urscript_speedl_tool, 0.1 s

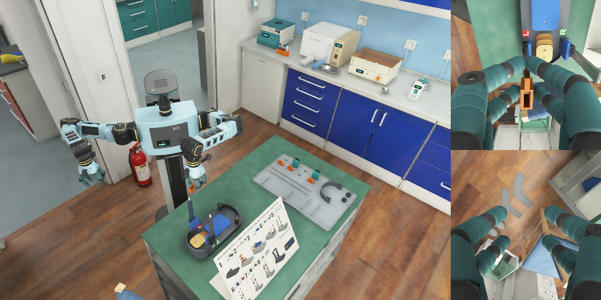R -646 1081 967, 0 100 0, 100 0 1, 37, tips 19 -27 132, 19 27 131, -19 27 131, -19 -27 131. L -131 969 849, 1 100 1, 69 0 -72, 0, tips 19 6 131, 19 -7 130, -19 -12 131, -19 14 131. Base. Camera 1314, 0 67 74, 100 1 0

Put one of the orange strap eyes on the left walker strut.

speedl(in_tool([0.000, 0.000, 0.000, 0.00, 0.00, 0.00]), a=5) # right
rq_move(170) # right
set_thumb([0.000, 0.000, 0.000]) # right
set_index([0.000, 0.000, 0.000]) # right
set_middle([0.000, 0.000, 0.000]) # right
set_ring([0.000, 0.000, 0.000]) # right
speedl(in_tool([-0.020, -0.007, 0.059, 0.00, 0.00, 0.00]), a=5) # left
rq_move(255) # left
set_thumb([0.000, 0.000, 0.000]) # left
set_index([0.000, 0.000, 0.000]) # left
set_middle([0.000, 0.000, 0.000]) # left
set_ring([0.000, 0.000, 0.000]) # left
set_base([0.000, 0.000, 0.00])
